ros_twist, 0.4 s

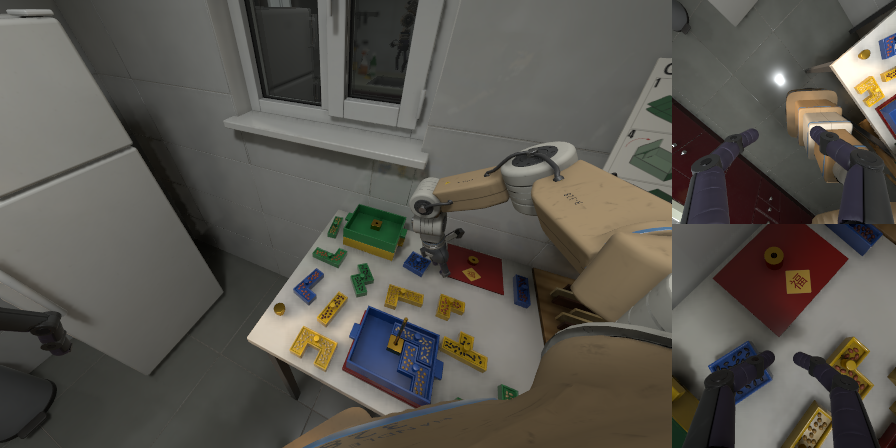R 358 -526 868, -8 -40 -91, -98 19 0, 21, tips 0 -19 146, 0 18 146. L 341 263 1166, 0 0 -100, 0 -100 0, 59, tips 0 38 146, 0 -38 146. Base. Head -26 43. Camera 92 -39 1478, 66 -32 -68, -44 -90 0

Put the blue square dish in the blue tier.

right_twist: {linear: {x: 0.000, y: 0.001, z: 0.001}, angular: {x: 0.00, y: -0.01, z: 0.00}}
right_gripper: {position: 0.021}
right_thumb: {thumb_x: 0.000, thumb_y: 0.000, thumb_z: 0.000}
right_index: {index_x: 0.000, index_y: 0.000, index_z: 0.000}
left_twist: {linear: {x: 0.000, y: 0.002, z: 0.000}, angular: {x: 0.00, y: 0.00, z: 0.00}}
left_gripper: {position: 0.060}
left_thumb: {thumb_x: 0.000, thumb_y: 0.000, thumb_z: 0.000}
left_index: {index_x: 0.000, index_y: 0.000, index_z: 0.000}
cmd_vel: {linear: {x: 0.048, y: -0.045}, angular: {z: 0.228}}
head: {pan: 0.00, tilt: 0.00}
